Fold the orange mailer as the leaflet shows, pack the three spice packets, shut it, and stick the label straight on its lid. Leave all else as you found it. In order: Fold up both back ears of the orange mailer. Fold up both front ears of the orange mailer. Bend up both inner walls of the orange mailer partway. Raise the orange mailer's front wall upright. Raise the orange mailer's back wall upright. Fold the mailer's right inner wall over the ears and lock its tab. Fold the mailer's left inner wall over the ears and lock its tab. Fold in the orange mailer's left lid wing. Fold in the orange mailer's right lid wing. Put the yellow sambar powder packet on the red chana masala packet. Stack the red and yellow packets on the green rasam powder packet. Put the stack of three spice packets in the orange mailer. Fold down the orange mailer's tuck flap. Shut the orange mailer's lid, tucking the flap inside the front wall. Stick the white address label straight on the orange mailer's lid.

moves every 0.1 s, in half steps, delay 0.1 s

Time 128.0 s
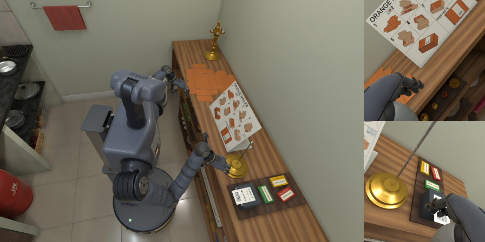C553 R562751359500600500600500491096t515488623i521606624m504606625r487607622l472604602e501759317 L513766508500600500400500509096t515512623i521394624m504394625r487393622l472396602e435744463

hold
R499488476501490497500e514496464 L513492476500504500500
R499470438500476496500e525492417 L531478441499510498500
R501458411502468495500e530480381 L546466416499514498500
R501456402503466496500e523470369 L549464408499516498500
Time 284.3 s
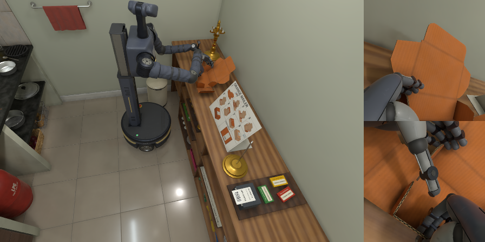C553 R549792599457590494589543512000t515537623i520552624m504553622r488551620l472552609e532733520 L573777615508529405401489488096t515511623i521395624m504395625r489391621l472398603e467778661

L477498498488500494500r498505501
L479500497489500496500r497505501
L486502498r497505501
L495504498r497505501
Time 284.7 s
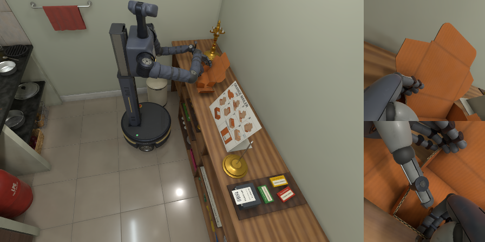C553 R549792599457590494589543512000t515537623i520552624m504553622r488551620l472552609e532733520 L569776614510523403401492488096t515511623i521395624m504395625r489393621l472398603e462780660

L499504498499500503500
Lr496504502
hold
L492506497498500501500
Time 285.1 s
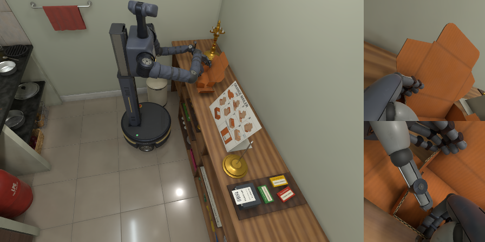C553 R549792599457590494589543512000t515537623i520552624m504553622r488551620l472552609e532733520 L569776614510523403401493488096t515511623i521395624m504395625r488394622l472398603e461780660

L483508497497500499500
L478508495497500499500
L477510493499500498500
L474514492500500496500r496504501
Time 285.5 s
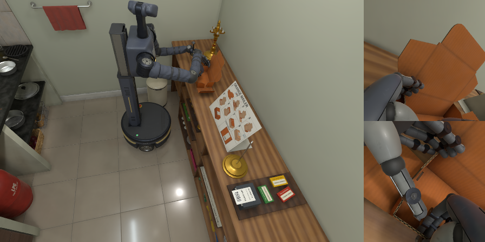C553 R549792599457590494589543512000t515537623i520552624m504553622r488551620l472552609e531733520 L565776614511521403401496488096t515511623i521395624m504395625r488394622l472398603e457782659

L472518492505500491500
L474520492510500484500
L480522492514500478500
L488520493512500479500
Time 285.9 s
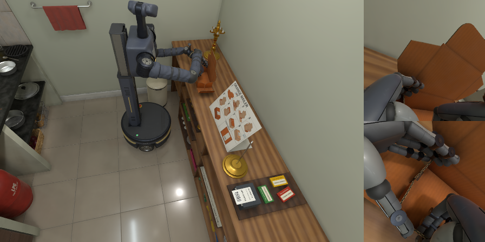C553 R549792599457590494589543512000t515537623i520552624m504553622r488551620l472552609e531733520 L560779613515526405401511488096t515511623i521395624m504395625r488394622l472398603e450784656

L493518495509500482500r496504501
L496516497507500488500
L496514497504500489500i500498499m500501500r498505501l500501500
L496516497505498487500t499495501i500501500m500503500r500505500l500502501
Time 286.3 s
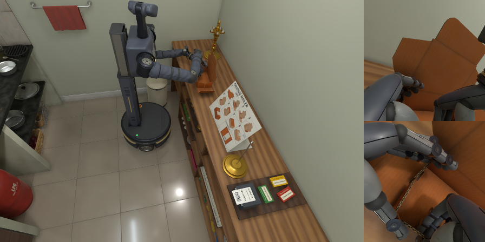C553 R549792599457590494589543512000t515537623i520552624m504553622r488551620l472552609e531733520 L558781612519530406404525489096t517511623i521395624m504395625r486395622l472398604e448786652

L496518497506498484500t498490503i500503501m500503501r501500500l500498499
L499516498504500489500t497487503i500505502m500504501r501503500l499500500
Lt496488503m500505501r500503500
Rt503526489r500497499 Lt496491502i500505502m500505500r499509500l500506503
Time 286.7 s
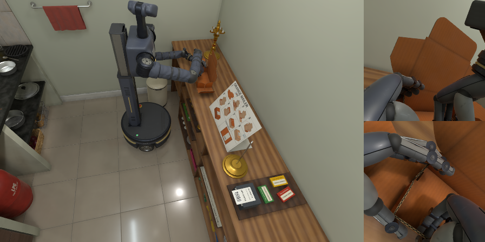C553 R550792599457590494589543512000t515537623i520552624m504553622r488551620l472552609e531733520 L557783612521531407406533489092t519506625i521398625m504400626r489397621l472399604e447787649

L506506499500498500500t496494501i500502501
Lt496496500m500501499
Lt496497500i500498499
Lt496499500m500499500
